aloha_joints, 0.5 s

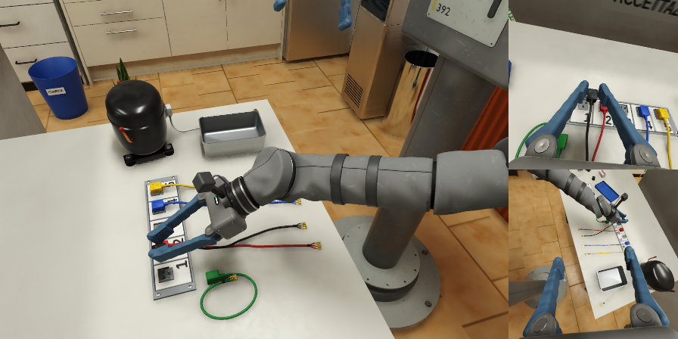R joints 75 51 -46 141 -127 100 -21, 419 -92 355, 44 52 -73, 89 -34 30, 124. L joints 72 22 -94 67 26 -42 -92, 824 94 85, 86 -16 -49, -19 -98 0, 21. Camera 828 480 623, -31 -63 -71, -90 44 1
[1.253, 0.384, -1.636, 1.176, 0.461, -0.732, -1.604, 0.17, 1.315, 0.894, -0.802, 2.457, -2.224, 1.746, -0.359, 1.00]

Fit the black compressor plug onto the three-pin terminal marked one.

[1.175, 0.382, -1.608, 1.108, 0.288, -0.648, -1.549, 0.00, 1.316, 0.893, -0.803, 2.457, -2.225, 1.748, -0.359, 1.00]
